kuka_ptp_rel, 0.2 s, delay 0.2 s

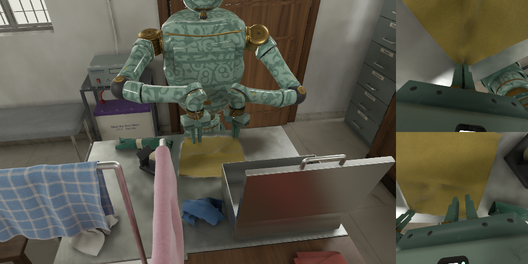R joints 84 22 -87 103 110 -110 98, 444 -50 79, 1 0 -100, 32 -95 0, 16. L joints 50 35 -67 128 101 -132 84, 339 129 18, 0 1 -100, -69 -72 -1, 2. Torso joints 291. Base. Camera 1332 -43 769, -81 0 -59, 2 100 -3

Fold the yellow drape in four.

R: PTP_REL {A1 -1.10, A2 2.99, A3 -0.78, A4 5.83, A5 -0.72, A6 -0.35, A7 -3.62}
R: GRIP(24.0)
L: GRIP(3.1)
